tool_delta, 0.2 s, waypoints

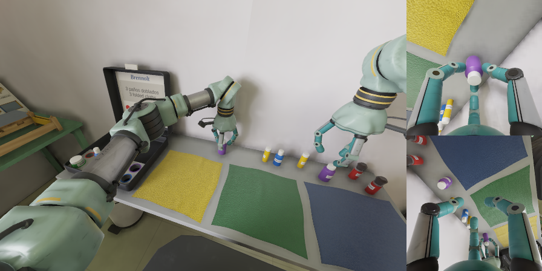R 361 296 315, -1 100 0, -98 -1 -20, 45, tips 0 -31 147, 27 15 147, -27 15 147. L 83 423 518, 2 100 5, -67 -2 75, 36, tips 0 25 147, 23 -13 147, -23 -13 147. Base. Head 20 36. Camera 476, 0 59 81, 100 0 0

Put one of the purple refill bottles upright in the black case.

R500500500t500500500i500500500m500500500 L500500500500500500492t500495500i496503500m504502500
